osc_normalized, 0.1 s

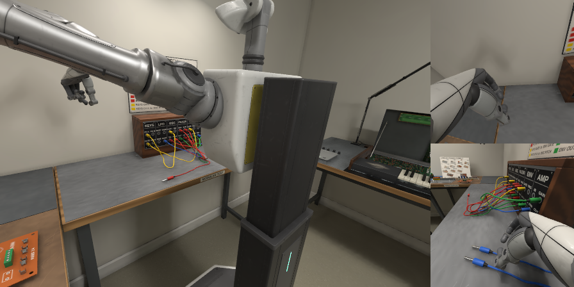R 547 -363 55, -48 22 -85, 44 90 -1, 4, tips 17 36 122, 18 66 123, 7 47 80, -11 43 71. L 500 374 336, 12 -23 -97, -89 -47 0, 5, tips 17 -35 122, 18 -66 124, 7 -47 80, -11 -43 71. Base. Camera -346 495 451, 70 -64 -32, -65 -75 6

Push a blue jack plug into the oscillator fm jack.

[-0.068, 0.033, -0.044, -0.084, 0.038, 0.002, 0.92, 0.000, 0.000, 0.000, 0.000, 0.000, 0.000, 0.000, 0.000, 0.000, 0.000, 0.000, 0.000, 0.000, 0.000, 0.000, 0.000, 0.000, 0.000, 0.91, 0.000, 0.000, 0.000, 0.000, 0.000, 0.000, 0.000, 0.000, 0.000, 0.000, 0.000, 0.000, 0.000, 0.000, 0.000]
